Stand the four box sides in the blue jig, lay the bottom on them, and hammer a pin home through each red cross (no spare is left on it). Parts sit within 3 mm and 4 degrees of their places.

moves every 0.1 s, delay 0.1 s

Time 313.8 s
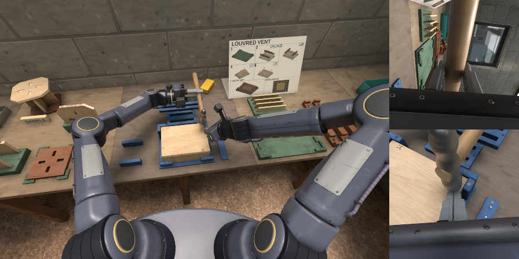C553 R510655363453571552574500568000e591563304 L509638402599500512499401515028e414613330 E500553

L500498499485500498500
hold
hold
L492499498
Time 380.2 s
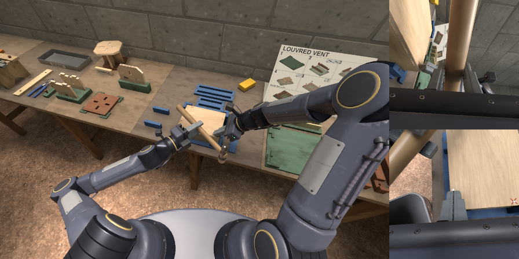C553 R521655357438576521531499595000e572549299 L506638357579500561497400504028e389658295 E500553

hold
R501501499
R500502499
R500503499
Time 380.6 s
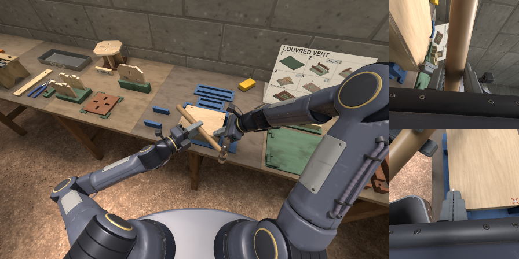C553 R521655357436574521531499595000e573549300 L506638357579500561497400504028e389658295 E500553

hold
R500504499
hold
hold
L496499505498500497504
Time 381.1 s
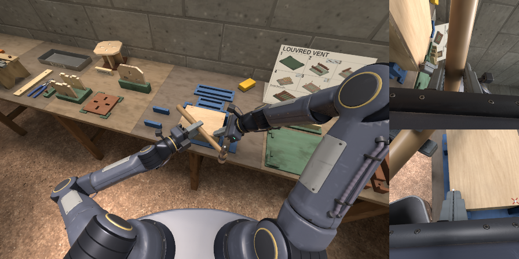C553 R521656358436574521531499595000e574550300 L506638357579500561497400504028e389658295 E500553

L490498512496500496500
L481498523492499494500
L475498532489499492500
L471499538489499491500
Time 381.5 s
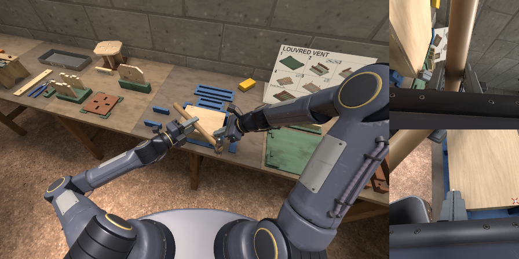C553 R521656358436574521531499595000e574550300 L499638366579500562490401513028e384652295 E500553

L471499540489499490500
L480498538490499491500
L493498535491499493500
L507499531
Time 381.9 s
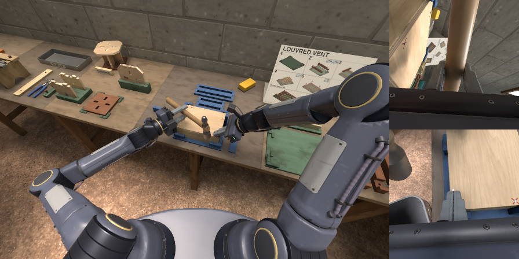C553 R521656358436574521531499595000e574550300 L491638382578500562479406527028e382641299 E500553

L517499524498500498500
L519499517
L516498511
L509498505
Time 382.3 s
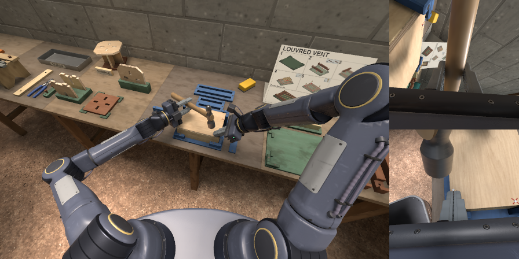C553 R521655357436574521531499595000e574550300 L497638391578500562478406527028e389641307 E500553

hold
L500499499
hold
L500499499502500501500
L500499499517500514500
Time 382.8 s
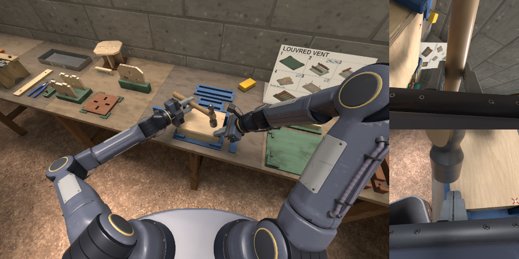C553 R521655357436574521531499595000e574550300 L498638391578499562478406527028e390642308 E500553

L499499499528500523500
L500499499506501505500
L500499499479501482500
L500498499493500493500
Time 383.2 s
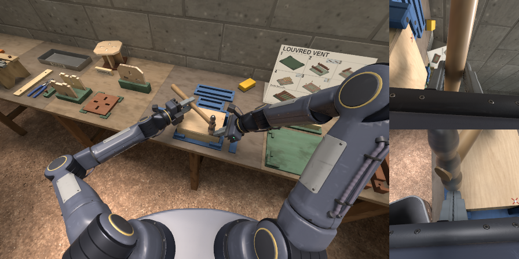C553 R521655357436574521531499595000e574550300 L498639391579500561490401512028e389641308 E500553

L500498499519500515500
L501499499505500504500
L501499499479500483500
L500499499493500494500
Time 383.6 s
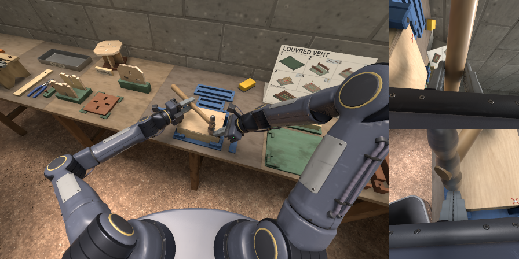C553 R521655357436574521531499595000e574550300 L498639391579500562490401512028e389641308 E500553

L500498499519500515500
L500499499505500504500
L500498499479500483500
L500499499493500494500
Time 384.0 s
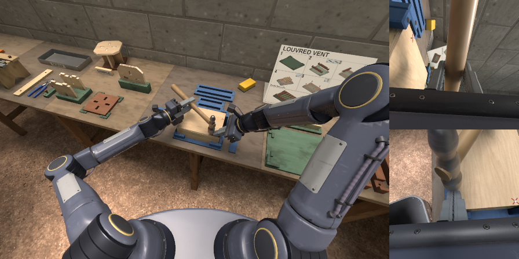C553 R521655357436574521531499595000e574550300 L498639391579500562490401512028e389641308 E500553

L500499499519500515500
L501499499505500504500
L501498499479500483500
R501504499 L500498499493500494500
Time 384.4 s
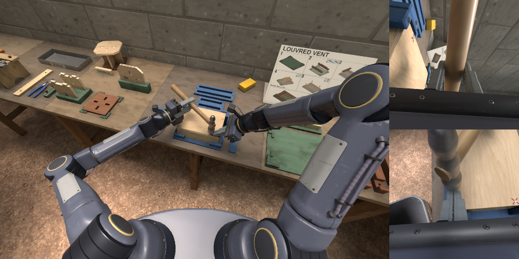C553 R521655357436574521531499595000e574550300 L498639391579500562490401512028e389641308 E500553

L500498499519500515500
L500499499505500504500
L501499499478500482500
L500499499493500494500
